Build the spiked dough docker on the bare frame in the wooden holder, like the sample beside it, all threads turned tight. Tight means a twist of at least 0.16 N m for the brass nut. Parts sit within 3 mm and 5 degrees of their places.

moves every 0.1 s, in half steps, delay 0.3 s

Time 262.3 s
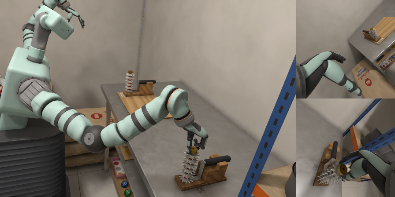C525 R550615401500600500599500485007t497526605i528554605m505538559e467614401 L388562621500600500407500462081t513510603i518411604m503411605e320575612

Rt510506499i495493498
Rt511506498i494493497
Rt511507498i493493497
Rt512508497i493493497
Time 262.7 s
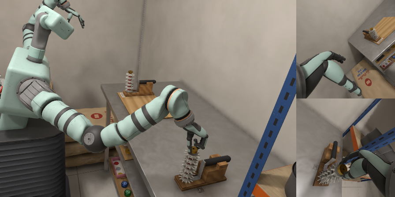C525 R550615401500600500599500485004t500528605i525552605m505538559e467614401 L388562621500600500407500462081t513510603i518411604m503411605e320575612

Rt512510497i494492497
Ri495491497
Rt509512497
Rt504500500i497501500
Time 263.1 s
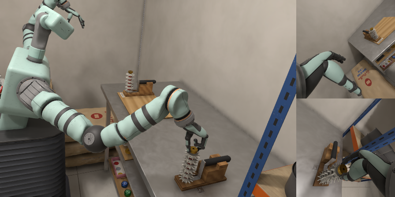C525 R550615401500600500599500485010t506524605i518555605m505538559e467614401 L388562621500600500407500462081t513510603i518411604m503411605e320575612

Rt503497499i498504500
Rt501496499i498505500
Rt497497499i503503499
Rt490500500i510500500
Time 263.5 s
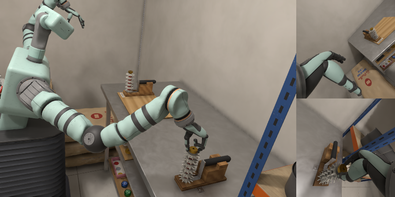C525 R550615401500600500599500485012t512522605i513557605m505538559e467614401 L388562621500600500407500462081t513510603i518411604m503411605e320575612

Rt485505500i515495500
Rt485508500i513493500
Rt493509500i507492500
Rt502510500i499491499
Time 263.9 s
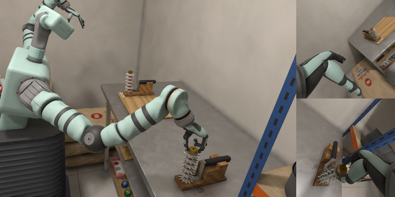C525 R550615401500600500599500485017t508519604i519561605m505538559e467614401 L388562621500600500407500462081t513510603i518411604m503411605e320575612

Rt509512499i494489497
Rt510508500i493491498
hold
Rt510506499i495493497
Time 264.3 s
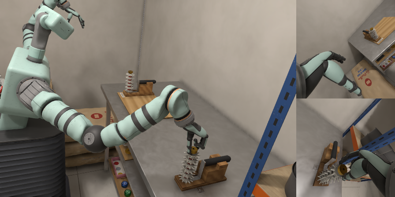C525 R550615401500600500599500485005t498527605i528552605m505538559e467614401 L388562621500600500407500462081t513510603i518411604m503411605e320575612

Ri494493497
Rt511507498i494493497
Rt511508497i493493497
Rt512509497i494492497
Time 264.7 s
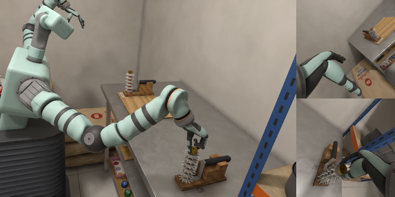C525 R550615401500600500599500485005t501527605i524552605m505538559e467614401 L388562621500600500407500462081t513510603i518411604m503411605e320575612

Rt512510497i494491497
hold
Rt506500500i496501500
Rt504498500i498503500
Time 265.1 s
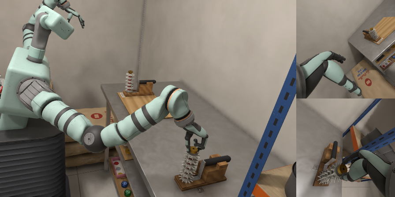C525 R550615401500600500599500485010t506524605i518555605m505538559e467614401 L388562621500600500407500462081t513510603i518411604m503411605e320575612

Rt502496499i498505499
Rt499497499i501504499
Rt492499500i507502500
Rt486503500i513497500
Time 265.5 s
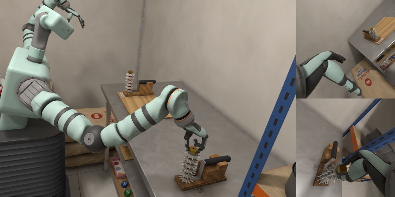C525 R550615401500600500599500485015t514521605i513558606m505538559e467614401 L388562621500600500407500462081t513510603i518411604m503411605e320575612

Rt484507500i514493500
Rt490508500i510492500
Rt498510499i502491499
Rt507512499i496489498
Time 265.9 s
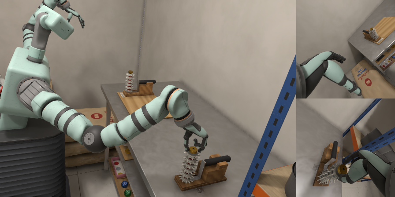C525 R550615401500600500599500485016t504520605i522560605m505538559e467614401 L388562621500600500407500462081t513510603i518411604m503411605e320575612

Rt509512499i493489498
Rt509506500i494492498
Rt509506500i494493498
Rt510506499
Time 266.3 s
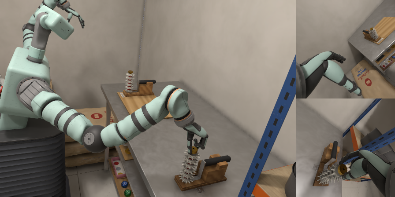C525 R550615401500600500599500485003t499529604i527551605m505538559e467614401 L388562621500600500407500462081t513510603i518411604m503411605e320575612

Rt511506498i494493497
Rt512507498i494493497
Rt512508497i493493496
Rt512510497i494492497
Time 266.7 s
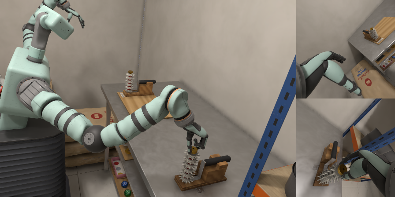C525 R550615401500600500599500485005t501527605i524552606m505538559e467614401 L388562621500600500407500462081t513510603i518411604m503411605e320575612

Rt511511497i495491497
hold
Rt504499500i497502500
Rt502496499i497505500
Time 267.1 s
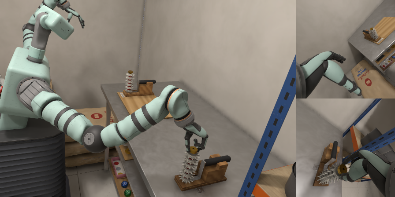C525 R550615401500600500599500485011t509523605i516556605m505538559e467614401 L388562621500600500407500462081t513510603i518411604m503411605e320575612

Ri499505500
Rt495498500i504503500
Rt489501500i511499500
Rt485506500i515494500
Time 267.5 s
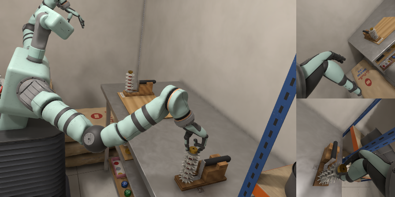C525 R550615401500600500599500485016t513520605i512559605m505538559e467614401 L388562621500600500407500462081t513510603i518411604m503411605e320575612

Rt486508500i512493500
Rt494509500i505492499
Rt503511499i497490498
Rt509512499i493488497
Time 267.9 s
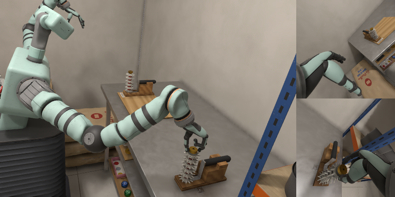C525 R550615401500600500599500485014t501522605i525558606m505538559e467614401 L388562621500600500407500462081t513510603i518411604m503411605e320575612

Rt510507500i494492498
Rt510506500
Rt510506499
Rt511506498i495493497
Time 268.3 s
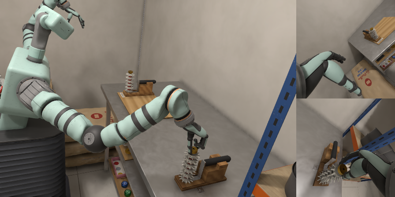C525 R550615401500600500599500485003t499529604i525551605m505538559e467614401 L388562621500600500407500462081t513510603i518411604m503411605e320575612

Rt511507498i493493497
Rt512508497i493493497
Rt511509497i493492497
Rt511510497i495491497
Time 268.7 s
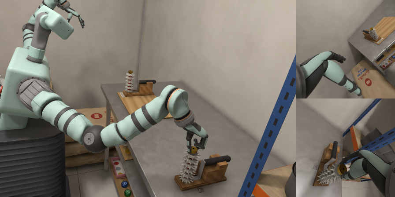C525 R550615401500600500599500485006t502527605i524552605m505538559e467614401 L388562621500600500407500462081t513510603i518411604m503411605e320575612

Ri496490497
Rt505500500i497501500
Rt504497500i498504500
Rt503496500i499505500
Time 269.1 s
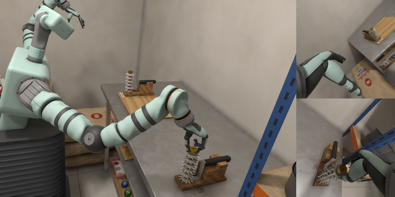C525 R550615401500600500599500485011t510523605i515556605m505538559e467614401 L388562621500600500407500462081t513510603i518411604m503411605e320575612

Rt498497500i502504500
Rt491500500i508501500
Rt485504500i513496500
Rt485507500i514493500
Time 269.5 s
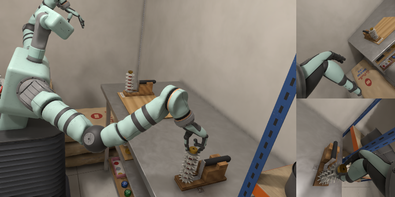C525 R550615401500600500599500485017t514520605i513560605m505538559e467614401 L388562621500600500407500462081t513510603i518411604m503411605e320575612

Rt491508499i508492499
Rt500510500i500491499
Rt507512499i494489498
Rt509511499i493489497
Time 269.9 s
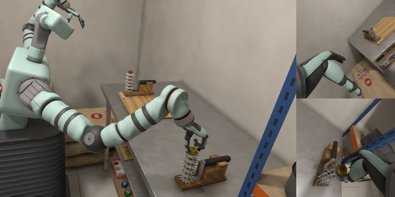C525 R550615401500600500599500485012t498523605i527557606m505538559e467614401 L388562621500600500407500462081t513510603i518411604m503411605e320575612

Rt509506500i495493498
Rt510506499
Rt511506499i495493497
Rt511506498i494494497
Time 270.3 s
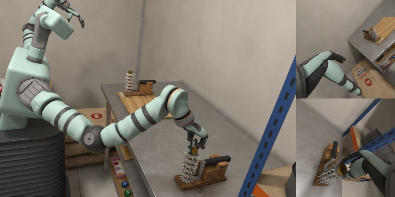C525 R550615401500600500599500485002t499529605i525551605m505538559e467614401 L388562621500600500407500462081t513510603i518411604m503411605e320575612

Rt512506498i493494497
Rt513507498i493493497
Rt514508497i494492497
Ri495491497
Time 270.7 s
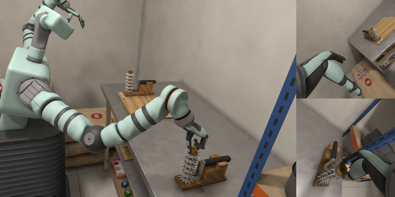C525 R550615401500600500599500485006t501527604i522553605m505538559e467614401 L388562621500600500407500462081t513510603i518411604m503411605e320575612

Rt513510497
Rt509507499i497494498
Rt506500500i498502500
Rt503495500i498507500
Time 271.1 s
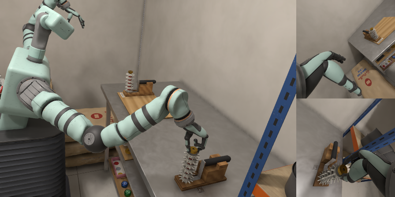C525 R550615401500600500599500485011t505523604i515556605m505538559e467614401 L388562621500600500407500462081t513510603i518411604m503411605e320575612

Rt503495500
Ri500505500
Rt500498500
Ri501501500
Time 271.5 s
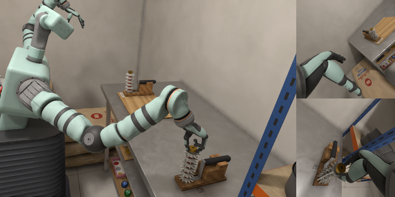C525 R550615401500600500599500485015t512521604i512558605m505538559e467614401 L388562620500600500407500462081t513510603i518411604m503411605e320575612

hold
Ri500499500m500499502
Rm500499503
Rm500499503
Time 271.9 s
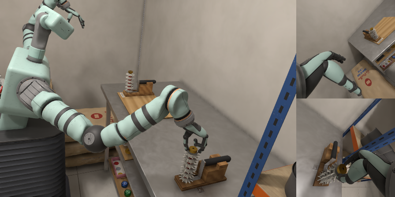C525 R550615401500600500599500485019t513518604i512562605m505538559e467614401 L388562621500600500407500462081t513510603i518411604m503411605e320575612

Rt500504500i500497500
Ri500496500
hold
Rt500503500i500499500
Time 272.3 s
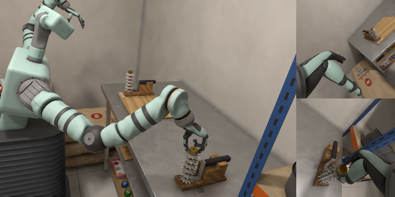C525 R550615401500600500599500485018t513518604i513561605m505537562e467614401 L388562621500600500407500462081t513510603i518411604m503411605e320575612

Rt500503500i500502500
Rt500499500i501500500
Rt500502499i501495499
Rt500507498i501491498m500500497
Rt501508498i501490498
Ri501492499
Rm500500497
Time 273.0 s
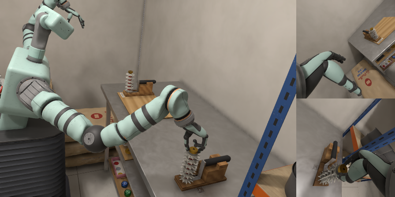C525 R550615401500600500599500485012t513522604i513558605m505537561e467614401 L388562621500600500407500462081t513510603i518411604m503411605e320575612

hold
Rt500508498i501492498m500500497
Rm500500497
hold
hold
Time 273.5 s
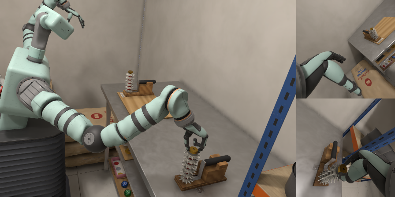C525 R550615401500600500599500485012t513523604i513557605m505537556e467614401 L388562621500600500407500462081t513510603i518411604m503411605e320575612

Rm500500498
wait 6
Rt501506499i501495499m500500501
Rt500496500i500504500m500500502
Rt499495500i501505500
Rt494497500i506503500m500500502
Rt488501500i512498500m500500502
Rt485506500i514494500m500500502
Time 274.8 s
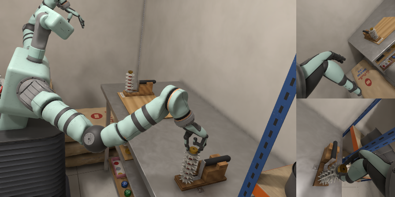C525 R550615401500600500599500485015t513520604i514560605m505537555e467614401 L388562621500600500407500462081t513510603i518411604m503411605e320575612

Rt489508500i510493500m500500502
Rt497509500i503492500
Rt505511499i496490498
Rt509511499i493488497m500500501
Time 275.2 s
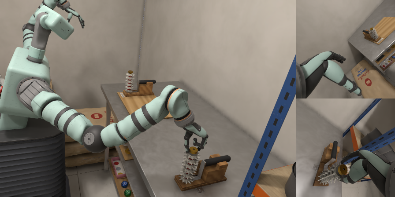C525 R550615401500600500599500485011t499523604i528557605m505537557e467614401 L388562621500600500407500462081t513510603i518411604m503411605e320575612

Rt509507500i494492498
Rt509506499
Rt509506498i494493497
Rt510506498i494493497
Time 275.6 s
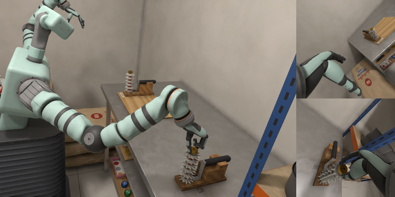C525 R550615401500600500599500485003t500528604i526551605m505537558e467614401 L388562621500600500407500462081t513510603i518411604m503411605e320575612

Rt511507498i493493497
Rt512507498i493493497m500500501
Rt512508497i493493497
Rt512509497i494492497
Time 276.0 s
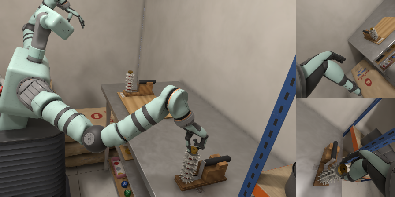C525 R550615401500600500599500485006t503526604i522553605m505537558e467614401 L388562621500600500407500462081t513510603i518411604m503411605e320575612

Rt512510497
Rt510498501i496502500
Rt505495500i498506500
Rt503494500i498507500
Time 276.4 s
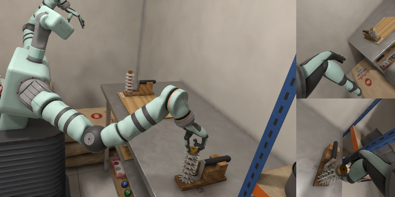C525 R550615401500600500599500485009t510524604i514555605m505537559e467614401 L388562621500600500407500462081t513510603i518411604m503411605e320575612

Rt498496500i503505500
Rt491500500i510501500
Rt485505500i515496500
Rt485508500i513493500
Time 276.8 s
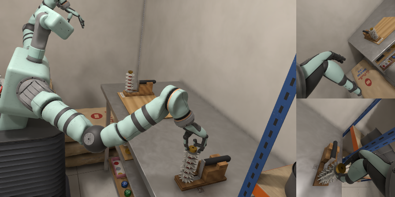C525 R550615401500600500599500485018t514518604i513561605m505537559e467614401 L388562621500600500407500462081t513510603i518411604m503411605e320575612

Rt492509500i507492500
Rt501511499i499490499
Rt508512499i494488498
Rt511508500i494491498
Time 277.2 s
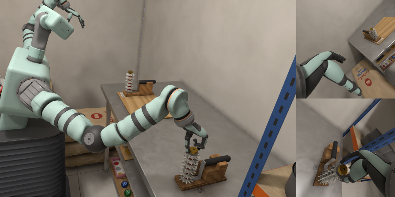C525 R550615401500600500599500485011t498523604i528557605m505537559e467614401 L388562621500600500407500462081t513510603i518411604m503411605e320575612

hold
Rt510506499i495493497
Rt510507498i494493497
Rt511507497i493493497
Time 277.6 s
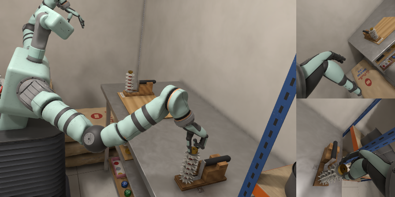C525 R550615401500600500599500485004t501528605i526552605m505537559e467614401 L388562621500600500407500462081t513510603i518411604m503411605e320575612

Rt511507497i492493497
Rt512508497i493493497
Rt512509497i493492497
Rt512510497
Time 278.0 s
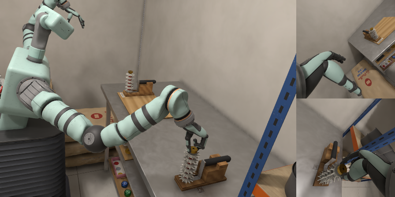C525 R550615401500600500599500485007t504526604i521554605m505537559e467614401 L388562621500600500407500462081t513510603i518411604m503411605e320575612

Rt509509497
Rt506505499i499496499
Rt504498500i499504500
Rt504494500i499507500
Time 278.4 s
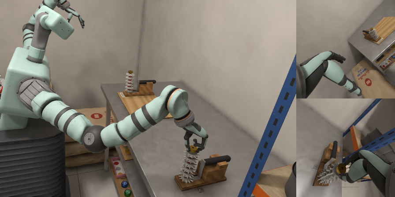C525 R550615400500600500599500485009t511524604i513555605m505537559e467614401 L387562620500600500407500462081t513510603i518411604m503411605e320575612

hold
Rt502497500
Rt500499500i501502500
Rt499500500
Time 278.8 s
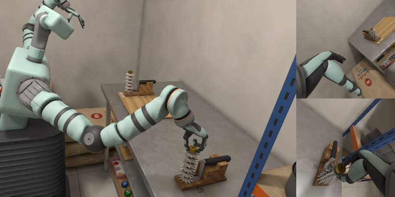C525 R550615401500600500599500485016t513520604i512559605m505537559e467614401 L388562620500600500407500462081t513510603i518411604m503411605e320575612

Rt500501500i500499500
Rt499500501i500500501m500500502
Rt499499501m500500503
hold
Rt499504500i500495500
